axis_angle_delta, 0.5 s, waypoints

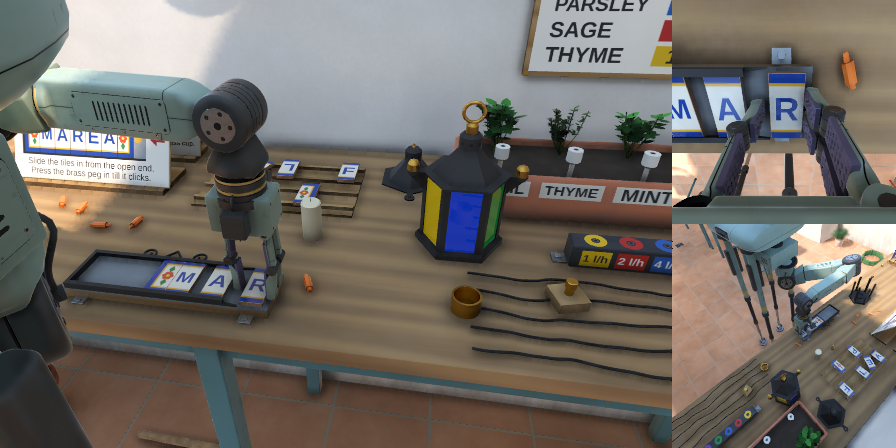R 491 -145 36, 0 0 -100, -6 -100 0, 40. Base. Camera -25 -342 482, 82 12 -55, 13 -99 -3

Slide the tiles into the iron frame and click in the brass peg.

position: 0.4 5.8 0.0; rotation: -0.56 -0.36 0.75 0.2
base: 0.0 0.0 0.0
